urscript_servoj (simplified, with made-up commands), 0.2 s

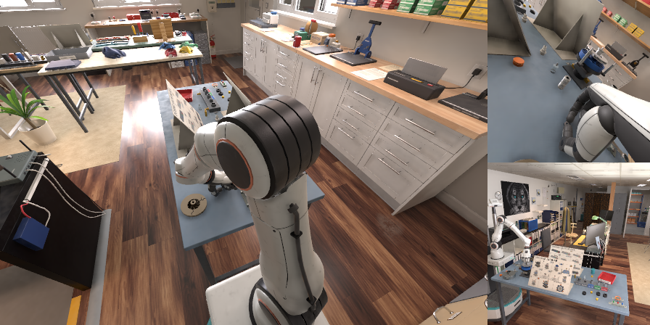R joints -18 12 127 -68 57 106, 530 19 2, 1 -1 -100, 43 -90 1, 0, tips 25 51 154, 26 78 156, 9 62 94, -14 59 84, -31 58 76. Torso joints 460. Base. Head -22 45. Camera 17 126 689, 66 -27 -71, -37 -93 0
servoj([-0.3227, 0.2140, 2.2152, -1.1881, 1.0034, 1.8531])
rq_move(255)
set_thumb([0.025, 0.051, 0.154])
set_index([0.026, 0.078, 0.156])
set_middle([0.009, 0.062, 0.094])
set_ring([-0.014, 0.059, 0.084])
set_little([-0.031, 0.058, 0.076])
set_torso([0.460])
set_base([0.000, 0.000, 0.0000])
set_head([-0.3844, 0.7823])

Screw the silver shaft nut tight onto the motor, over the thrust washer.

servoj([-0.3006, 0.1712, 2.2016, -1.1681, 1.0303, 1.7759])
set_thumb([0.025, 0.057, 0.152])
set_index([0.027, 0.072, 0.153])
set_middle([0.009, 0.063, 0.092])
set_ring([-0.014, 0.060, 0.082])
set_little([-0.030, 0.058, 0.074])
set_base([0.000, 0.000, -0.0004])
